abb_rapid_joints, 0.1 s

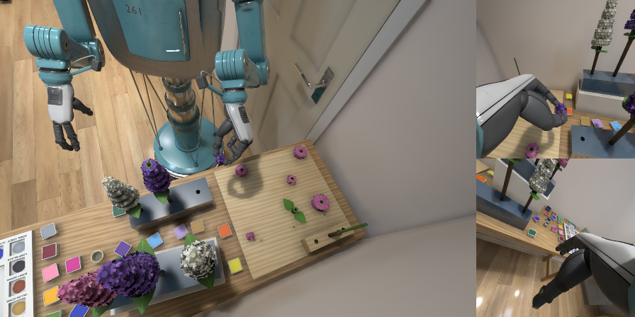R joints 13 3 -16 131 -5 -104 15, 416 -162 172, 0 0 -100, 100 0 0, 96, tips 15 -12 123, 21 106 124, 4 106 125. L joints 14 17 -9 132 -2 -91 79, 487 242 233, 50 -39 -77, -62 -79 0, 9, tips 16 -29 124, 15 -62 125, 7 -45 63. Torso joints 407. Base. Camera 751 249 761, -45 6 -89, -7 99 10
T_ROB_R: MoveAbsJ [13.4,3.2,-16.0,130.7,-4.6,-103.7,14.6], vmax, fine, tool0;
T_ROB_R: g_MoveTo 96.0;
T_ROB_R: Set_thumb [15.0,-12.0,123.1];
T_ROB_R: Set_index [21.2,105.6,124.3];
T_ROB_R: Set_middle [4.0,106.3,125.3];
T_ROB_L: MoveAbsJ [14.1,16.7,-8.7,131.8,-2.3,-91.5,78.6], vmax, fine, tool0;
T_ROB_L: g_MoveTo 9.5;
T_ROB_L: Set_thumb [15.6,-28.8,123.8];
T_ROB_L: Set_index [15.5,-61.6,124.8];
T_ROB_L: Set_middle [6.9,-44.9,63.3];
Set_torso [407.1];
Set_base [0.0,0.0,0.0];

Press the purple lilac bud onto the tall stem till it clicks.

T_ROB_R: MoveAbsJ [13.4,3.2,-16.0,130.6,-4.6,-103.7,14.6], vmax, fine, tool0;
T_ROB_L: MoveAbsJ [23.7,16.2,-9.0,128.9,6.9,-95.1,72.8], vmax, fine, tool0;
T_ROB_L: g_MoveTo 0.0;
T_ROB_L: Set_thumb [17.2,-42.8,119.8];
T_ROB_L: Set_index [17.5,-49.1,120.7];
T_ROB_L: Set_middle [6.9,-44.9,63.2];
